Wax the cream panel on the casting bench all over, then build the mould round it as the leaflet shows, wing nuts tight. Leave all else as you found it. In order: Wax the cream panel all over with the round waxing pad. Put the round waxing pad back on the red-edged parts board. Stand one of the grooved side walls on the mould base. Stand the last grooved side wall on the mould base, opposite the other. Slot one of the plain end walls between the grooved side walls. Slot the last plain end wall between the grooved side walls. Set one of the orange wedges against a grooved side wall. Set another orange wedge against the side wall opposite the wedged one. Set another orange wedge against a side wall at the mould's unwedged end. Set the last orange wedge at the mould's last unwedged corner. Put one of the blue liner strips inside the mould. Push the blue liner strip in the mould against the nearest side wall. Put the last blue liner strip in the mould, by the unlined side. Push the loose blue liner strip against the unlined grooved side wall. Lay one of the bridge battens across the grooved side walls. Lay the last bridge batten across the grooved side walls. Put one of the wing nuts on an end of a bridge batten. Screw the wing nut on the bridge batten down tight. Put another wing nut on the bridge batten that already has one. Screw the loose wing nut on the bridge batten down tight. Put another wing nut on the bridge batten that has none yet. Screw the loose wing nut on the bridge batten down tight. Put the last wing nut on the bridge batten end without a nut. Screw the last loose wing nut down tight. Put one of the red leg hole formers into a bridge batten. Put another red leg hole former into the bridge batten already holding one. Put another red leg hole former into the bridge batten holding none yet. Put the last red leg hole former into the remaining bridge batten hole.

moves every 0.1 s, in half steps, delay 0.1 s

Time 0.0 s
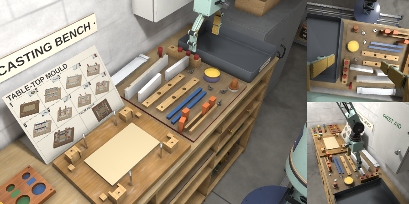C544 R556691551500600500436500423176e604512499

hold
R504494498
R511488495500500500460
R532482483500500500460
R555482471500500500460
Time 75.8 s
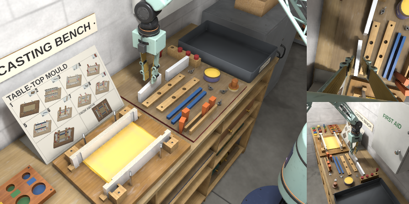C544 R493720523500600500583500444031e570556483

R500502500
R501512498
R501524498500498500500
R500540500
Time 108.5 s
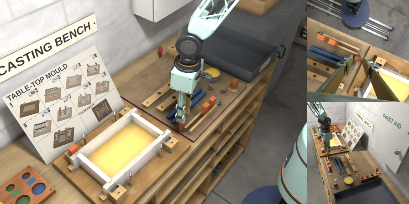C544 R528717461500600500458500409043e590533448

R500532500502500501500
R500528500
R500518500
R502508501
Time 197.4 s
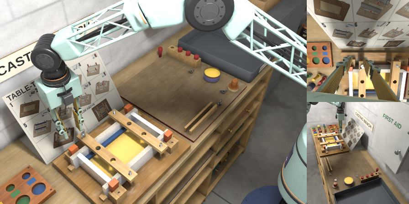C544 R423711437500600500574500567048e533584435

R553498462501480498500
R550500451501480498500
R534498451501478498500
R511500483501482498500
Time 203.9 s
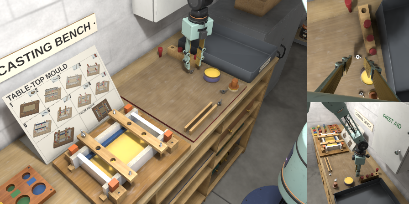C544 R547728560500600499588501548052e597550508

hold
hold
hold
hold
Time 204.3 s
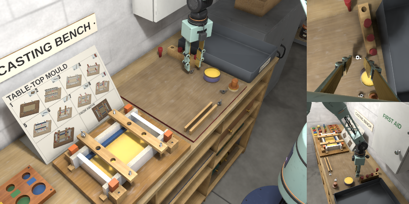C544 R547730560500600500588500548052e596551508

R498508499
R498516499
R498526499
R500530500
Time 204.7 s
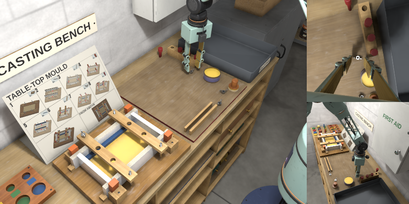C544 R547732560500600500588500548052e595552509

R500528500
R500520500
hold
hold
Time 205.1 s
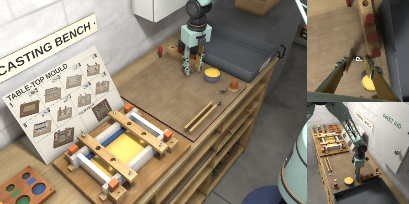C544 R547737560500600500588500548052e593555511

hold
R500500500500500500480
hold
hold
hold
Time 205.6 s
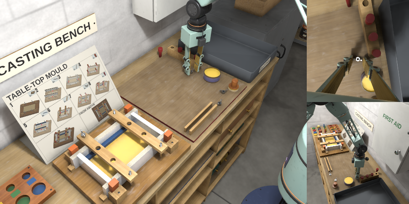C544 R547737560500600500588500548039e592555511

hold
hold
R500498500
R500488500
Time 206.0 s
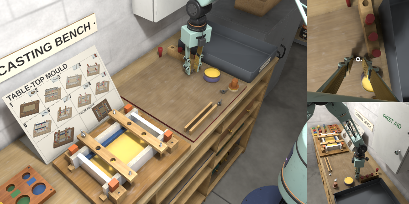C544 R547737560500600500588500548037e592555511

R499472497
R494446487
R486428470500502500500
R476424444498508499500
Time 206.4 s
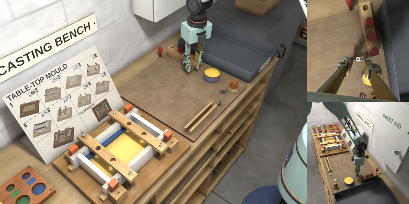C544 R546729558500600501588500548037e595551508

R468434425498514499500
R463446410498518499500
R459454400498522499500
R458460395497524501500
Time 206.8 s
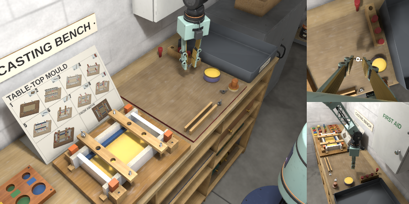C544 R539716542500600502592499538037e597542494

R457466396496526500500
R458470395494526501500
R455474395494526501500
R457478394494526501500
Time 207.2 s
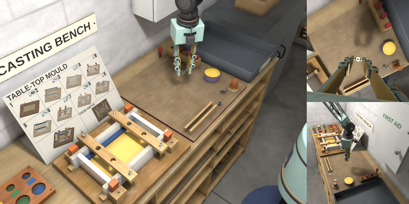C544 R531709521500600502598499521037e597537479

R455480393496526500500
R455482393497526501500
R454482390496526502500
R456486391496526502500
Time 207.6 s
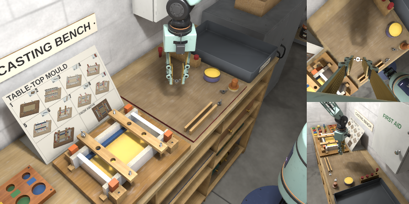C544 R521705499501600502600499502037e595534466

R455486393494526501500
R453488392494526501500
R453488392494526501500
R454490390496526502500
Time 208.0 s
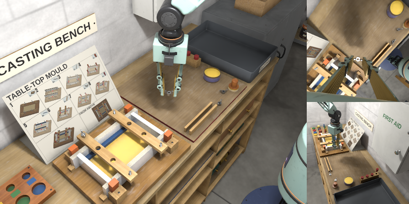C544 R512702478501600502599500484037e592533455

R454492390496526502500
R454494390496526502500
R453494392494526501500
R456496391496526500500
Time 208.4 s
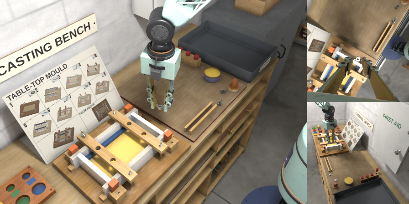C544 R503700455500600502594501465037e589534444

R454496390496526500500
R454498390496526502500
R453498392496526502500
R453500392496526502500
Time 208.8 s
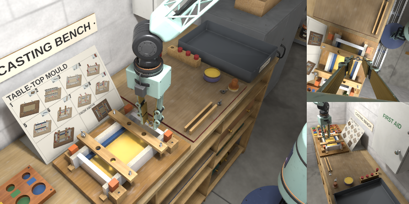C544 R494699433501600502586500449037e583536433

R453504392496526502500
R455506393496526502500
R455508395496526502500
R461512406496520502500
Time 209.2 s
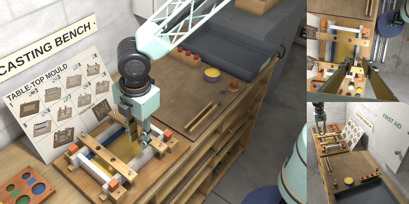C544 R485699411501600502575501433037e577540422

R466512419496512502500
R473516435496506502500
R476522449
R487530472
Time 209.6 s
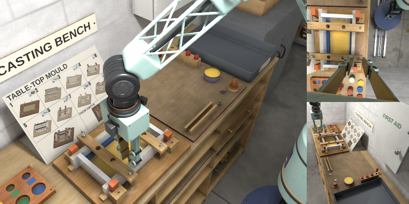C544 R478701395500600501569501427037e572545413

R495532490
R500526500
R499516502
hold
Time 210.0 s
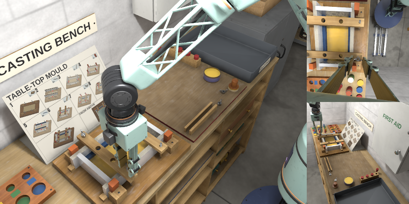C544 R477707393500600500569500428037e568548411

R500502500
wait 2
R502506501
R502512501
R502518501
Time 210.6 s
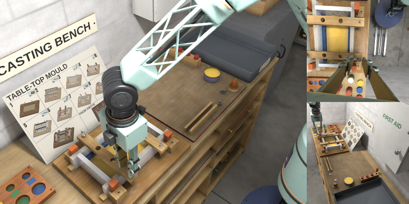C544 R477708393500600500569500428037e567549411

R500518500
R500518500
R500516500
R500510500
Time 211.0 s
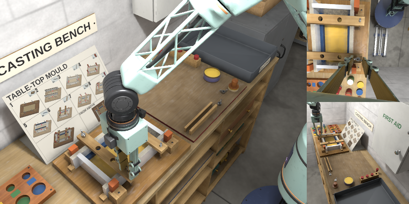C544 R478712393500600500569500428037e566550411

hold
hold
R500504500498500499510
hold
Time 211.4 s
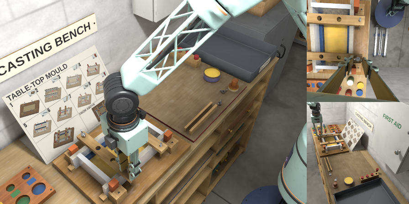C544 R478712393500600500569500428037e565550411

hold
hold
R497500501500500500500
hold
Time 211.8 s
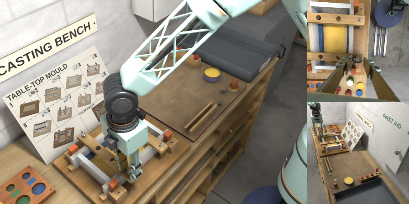C544 R478713393500600500569499428048e565551411

R500498500
R503494502
R505490503
R503488502
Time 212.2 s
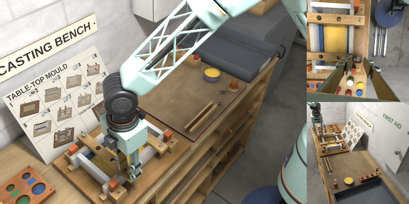C544 R478712393500600500569500428048e565551411

R508492510
R521496523
R519500529
R504500524
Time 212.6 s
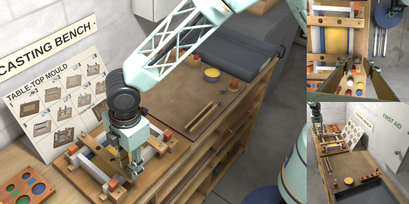C544 R480711396500600500569500428048e567549413

R477500499500496500500
R456500469503488499500
R447500457503480499500
R452502464502478501500
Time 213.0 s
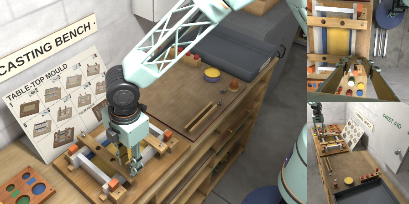C544 R477710396500600499571500430048e566550413

R460502488499478502500
R462500507499480502500
R469502518499480502500
R483500527499478502500
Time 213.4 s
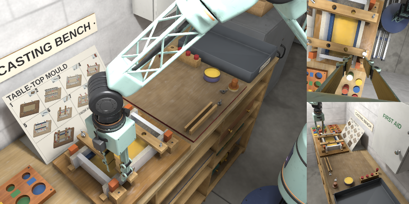C544 R468711392501600501581500442048e560555410

R499500535499478502500
R514500549499480502500
R526500548499480502500
R531500534502480501500
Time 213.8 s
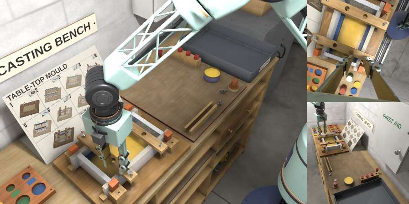C544 R467711399501600500589499455048e559555414

R531500511502478501500
R533500493503478499500
R532500483501480498500
R523500472501480498500
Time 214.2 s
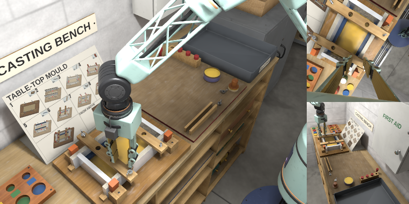C544 R473711403499600500595501469048e564551417

R511500457501480498500
R496500436501478498500
R485500431500478500500
R481500445498480499500
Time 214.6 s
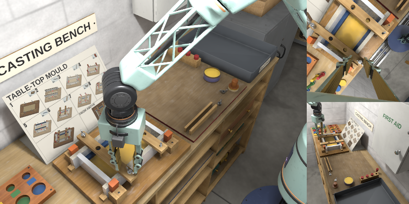C544 R476711395500600501599500484048e565551412

R475500469498480499500
R465502485498480499500
R463502498497478501500
R469500511497478501500
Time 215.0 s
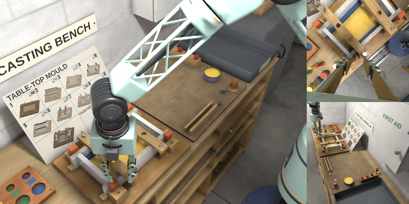C544 R471711387501600501600499498048e562555407

R481502530499480502500
R485500550499480502500
R495500556499480502500
R504500545499478502500
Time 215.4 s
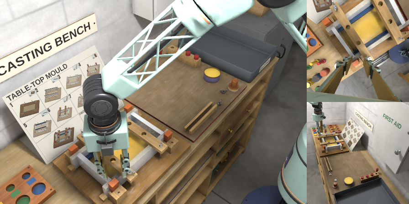C544 R466711392501600500599499514048e559557410

R520500525501478503500
R532498513502480501500
R537500502503480499500
R534500491501478498500
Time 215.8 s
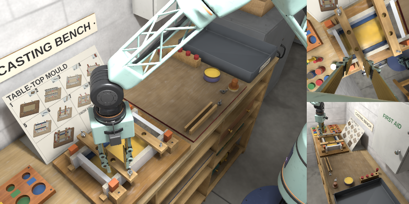C544 R469711399500600500596501529048e561554414

R531500470501478498500
R535500446501480498500
R528500435501480498500
R515500443500480500500
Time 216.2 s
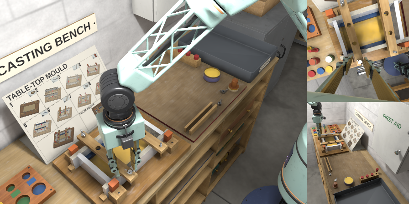C544 R476711393500600500590500543048e565551411

R495500459498478499500
R480500468498478499500
R471500479498480499500
R469502492498480499500
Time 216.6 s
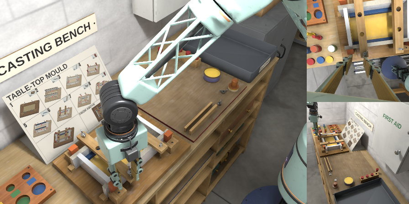C544 R476711384500600501583500556048e565552406

R466502512498480499500
R460500533499478502500
R463500543499478502500
R480502539499480502500
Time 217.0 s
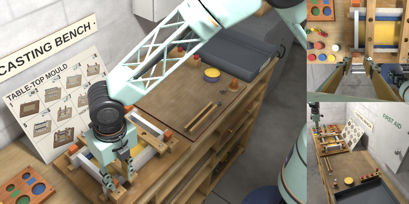C544 R469711385500600500573499568048e561555406

R499502531499480502500
R518498528502480501500
R530498524502478501500
R535500513502478501500
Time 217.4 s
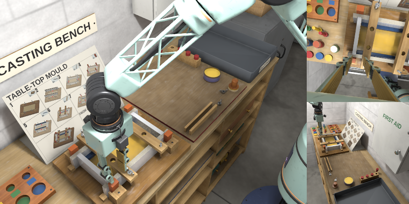C544 R468711392500600500562500578048e560555411

R544500495500480500500
R557500475501480498500
R560500462501480498500
R543498459501478498500
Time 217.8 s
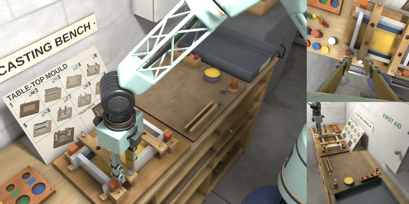C544 R477711392499600500550501587048e565551410

R514498485501484498500
R485502526
R474506548
R481514538
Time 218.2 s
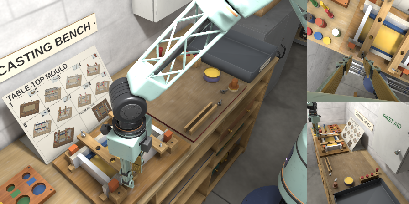C544 R481711389499600501540500592048e568549409

R491518513498510499466
R496510502500528500500
R499502502502550501500
R502498501502566501500
